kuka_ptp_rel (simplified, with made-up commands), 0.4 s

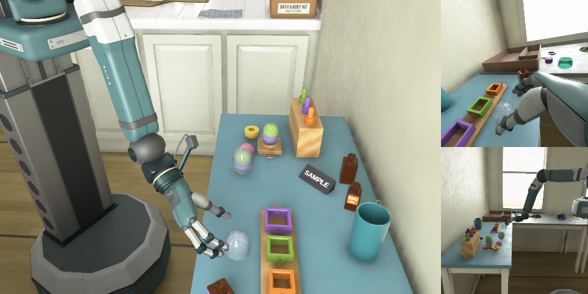R joints 14 77 86 -42 65, 733 -133 59, 68 39 -62, 49 -87 0, 75, tips 15 1 126, 21 89 125, 4 93 125. Torso joints 737. Camera 1026 -543 617, -48 67 -57, 82 57 -2

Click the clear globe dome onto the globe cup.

PTP_REL {A1 -1.18, A2 5.72, A3 -8.22, A4 2.50, A5 0.08}
GRIP(69.9)
SET_thumb({thumb_x 0.2, thumb_y -0.8, thumb_z 0.5})
SET_index({index_x 0.0, index_y -1.4, index_z 0.5})
SET_middle({middle_x 0.0, middle_y -3.3, middle_z -0.2})
